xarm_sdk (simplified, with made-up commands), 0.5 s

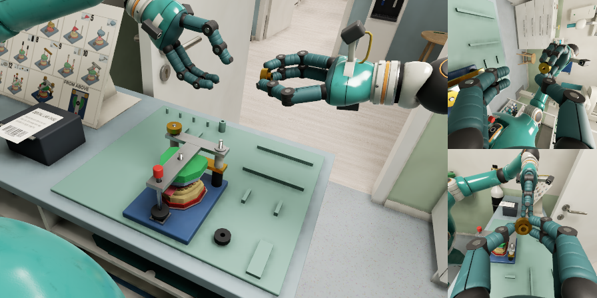R 487 -114 265, 1 98 -22, 98 3 18, 21, tips 0 -20 145, 12 18 146, -12 18 147. L 501 -12 251, 1 -87 -49, -14 -49 86, 41, tips 0 30 146, 12 -29 146, -12 -29 147. Base. Camera 24 -224 467, 75 29 -60, 41 -91 8
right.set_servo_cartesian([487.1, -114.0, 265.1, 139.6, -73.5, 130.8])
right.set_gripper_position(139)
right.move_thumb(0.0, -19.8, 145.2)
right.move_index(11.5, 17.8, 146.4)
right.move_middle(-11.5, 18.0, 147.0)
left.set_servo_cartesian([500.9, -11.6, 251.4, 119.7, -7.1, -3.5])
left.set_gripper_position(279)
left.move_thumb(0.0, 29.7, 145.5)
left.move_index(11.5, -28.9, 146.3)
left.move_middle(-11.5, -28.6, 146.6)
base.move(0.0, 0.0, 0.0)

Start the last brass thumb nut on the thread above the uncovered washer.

right.set_servo_cartesian([492.4, -128.4, 283.9, 65.1, -78.3, 203.8])
right.set_gripper_position(42)
right.move_thumb(0.0, -7.4, 140.8)
right.move_index(11.5, 8.7, 143.4)
right.move_middle(-11.5, 7.8, 143.7)
left.set_servo_cartesian([494.4, -64.2, 292.6, 101.3, -9.9, -2.0])
left.move_thumb(0.0, 30.5, 145.4)
left.move_index(11.5, -28.5, 147.1)
left.move_middle(-11.5, -28.7, 146.6)
base.move(-0.1, 0.0, 0.0)
